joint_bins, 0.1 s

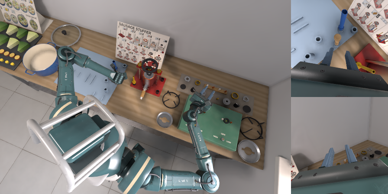R joints 73 60 -74 112 3 -55 81, 629 -282 331, 99 -6 -10, -6 -100 0, 35. L joints 106 47 -124 120 -117 87 -50, 442 286 134, 31 45 -84, 80 -60 -3, 38. Torso joints 444. Base. Camera 137 -178 1081, 29 20 -93, 61 -80 2

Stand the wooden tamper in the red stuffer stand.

128 128 128 128 128 128 128 82 126 129 126 127 123 129 135 88 128 128 128 128
